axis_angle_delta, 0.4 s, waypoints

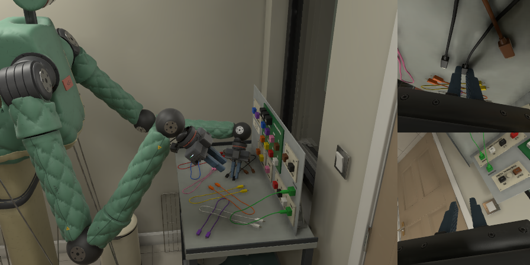R 666 -400 368, 72 -7 -69, 29 93 21, 24. L 803 75 18, -24 -49 -84, 90 -44 0, 11. Base. Camera 501 -1434 983, 8 90 -44, 99 -10 -2

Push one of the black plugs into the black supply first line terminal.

right position: 0.0 0.0 0.0
left position: -0.1 0.0 0.9; rotation: -0.10 -0.96 0.28 0.1; gripper: 0.0
base: 0.0 0.0 0.0
